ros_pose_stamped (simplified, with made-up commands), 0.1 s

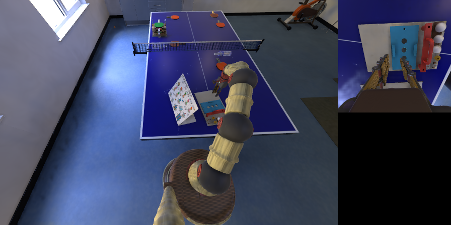R 725 -304 175, -1 0 -100, -99 -17 1, 34. Base. Head -3 60. Camera 48 184 1038, 49 -2 -87, -5 -100 0
pose: {position: {x: 0.7252, y: -0.3040, z: 0.1749}, orientation: {x: 0.765, y: -0.644, z: -0.005, w: 0.001}}
gripper: {position: 0.0337}
base: {forward: 0.0000, left: 0.0000, turn_left: 0.000}
head: {pan: -0.050, tilt: 1.052}

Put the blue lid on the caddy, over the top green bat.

pose: {position: {x: 0.7267, y: -0.3045, z: 0.1235}, orientation: {x: 0.765, y: -0.644, z: 0.000, w: 0.000}}
base: {forward: 0.0000, left: -0.0001, turn_left: 0.000}
